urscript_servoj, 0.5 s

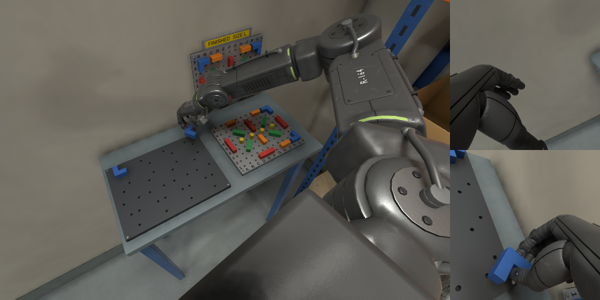R joints 95 57 -123 97 72 -25 25, 559 -257 960, 0 0 -100, 89 46 0, 10, tips 13 28 104, 19 51 105, 6 51 105, -9 36 47, -18 35 43. L joints 143 61 -128 129 81 -67 67, 460 220 1209, 0 0 -100, -100 0 0, 81, tips 13 10 103, 18 -89 104, 3 -90 105, -11 -90 102, -24 -88 86. Torso joints 818. Base. Head -38 53. Camera 112 -46 1480, 47 -38 -80, -62 -78 0
servoj([1.6601, 0.9868, -2.1486, 1.6887, 1.2644, -0.4417, 0.4394]) # right
rq_move(223) # right
set_thumb([0.013, 0.028, 0.104]) # right
set_index([0.019, 0.051, 0.105]) # right
set_middle([0.006, 0.051, 0.105]) # right
set_ring([-0.009, 0.036, 0.047]) # right
set_little([-0.018, 0.035, 0.043]) # right
servoj([2.5044, 1.0623, -2.2341, 2.2519, 1.4159, -1.1660, 1.1749]) # left
rq_move(0) # left
set_thumb([0.013, 0.010, 0.103]) # left
set_index([0.018, -0.089, 0.104]) # left
set_middle([0.003, -0.090, 0.105]) # left
set_ring([-0.011, -0.090, 0.102]) # left
set_little([-0.024, -0.088, 0.086]) # left
set_torso([0.818])
set_base([0.000, 0.000, 0.0000])
set_head([-0.6719, 0.9238])

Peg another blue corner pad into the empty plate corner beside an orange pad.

servoj([1.6119, 1.1536, -2.1012, 1.7399, 0.9013, -0.6002, 0.9742]) # right
rq_move(255) # right
set_thumb([0.014, 0.043, 0.099]) # right
set_index([0.018, 0.043, 0.102]) # right
set_middle([0.005, 0.042, 0.102]) # right
set_ring([-0.009, 0.035, 0.047]) # right
servoj([2.5044, 1.0612, -2.2338, 2.2504, 1.4167, -1.1662, 1.1741]) # left
